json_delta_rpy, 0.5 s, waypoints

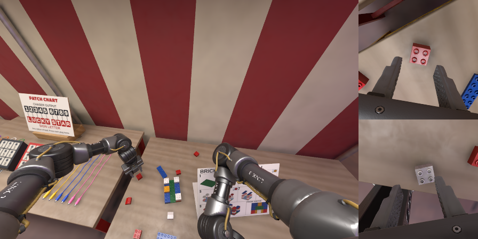R 148 -171 80, 1 1 -100, 16 -99 -1, 46. L 526 226 73, 0 0 -100, 57 -82 0, 46. Base. Head -6 40. Camera 134 -9 826, 76 -8 -64, -10 -99 0

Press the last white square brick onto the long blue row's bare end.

{"right": {"position": {"x": -8.0, "y": -11.1, "z": -6.1}, "rotation": {"roll": -0.1, "pitch": 0.1, "yaw": -0.2}}, "left": {"position": {"x": 0.4, "y": 0.2, "z": -0.1}}, "base": {"forward": 0.1, "left": 0.0, "turn_left": 0.0}}
